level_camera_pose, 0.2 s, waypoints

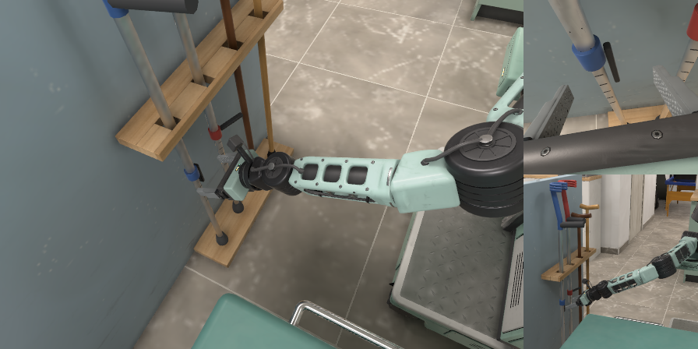R -176 684 450, -79 50 36, 41 0 91, 92. Camera 1140, -7 84 54, 100 8 0
R456671363421550536541500591092

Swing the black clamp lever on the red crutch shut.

R462666369428550548556500583092
